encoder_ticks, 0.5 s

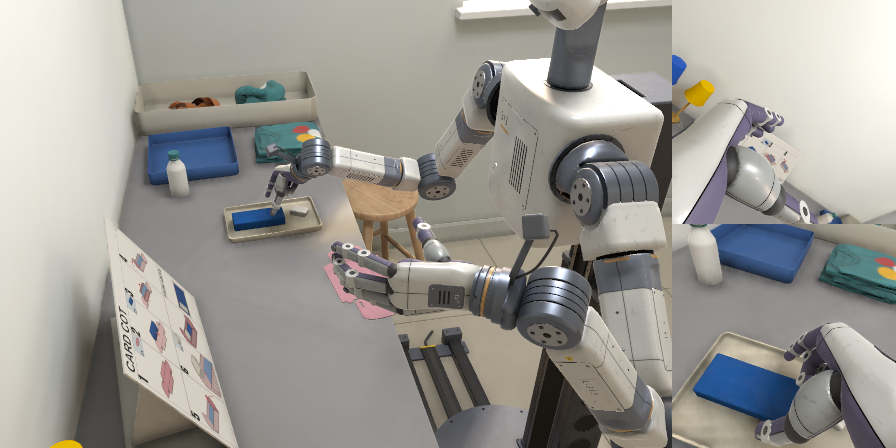R joints 11 28 -1 102 -9 -86 96, 562 -451 65, 46 4 -88, 7 -100 0, 51, tips 15 2 125, 15 92 126, 6 44 74, -10 40 66, -22 39 59. L joints 3 45 41 126 96 -61 72, 450 328 462, 32 -95 0, -95 -32 3, 96, tips 15 12 123, 21 -106 124, 4 -106 125, -13 -107 122, -28 -104 102. Torso joints 755. Base. Camera 601 970 917, -12 -83 -55, -99 16 -2
2171,2364,2034,3212,1950,1065,3143,51,15,2,125,15,92,126,6,44,74,-10,40,66,-22,39,59,2079,2561,2517,3482,3140,1349,2869,96,15,12,123,21,-106,124,4,-106,125,-13,-107,122,-28,-104,102,755,0,0,2048

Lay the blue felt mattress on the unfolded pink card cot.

2183,2360,2030,3178,1944,1090,3146,46,15,7,125,15,87,126,6,44,73,-10,40,66,-21,39,59,2079,2561,2516,3481,3140,1349,2869,96,15,12,123,21,-106,124,4,-106,125,-13,-107,122,-28,-104,102,755,0,0,2048
